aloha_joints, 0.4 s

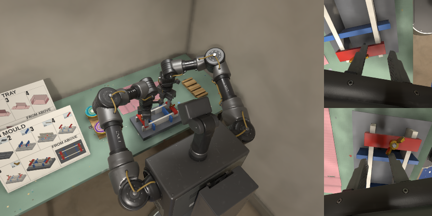R joints 111 23 -117 94 -70 18 51, 558 -206 107, 0 0 -100, -94 -33 0, 40. L joints 109 -7 -108 86 -71 19 68, 498 -38 108, 1 0 -100, -90 43 -1, 40. Torso joints 705. Base. Camera -260 383 1197, 55 -38 -75, -54 -84 3
[1.896, -0.117, -1.888, 1.500, -1.236, 0.337, 1.179, 0.36, 1.940, 0.403, -2.049, 1.648, -1.218, 0.312, 0.883, 0.36, 0.705, 0.000, 0.000, 0.000]

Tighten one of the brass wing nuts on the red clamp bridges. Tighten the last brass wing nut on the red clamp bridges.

[1.892, -0.038, -1.903, 1.533, -1.239, 0.337, 1.128, 0.36, 1.941, 0.446, -2.082, 1.581, -1.219, 0.327, 0.771, 0.36, 0.705, 0.000, 0.000, 0.001]
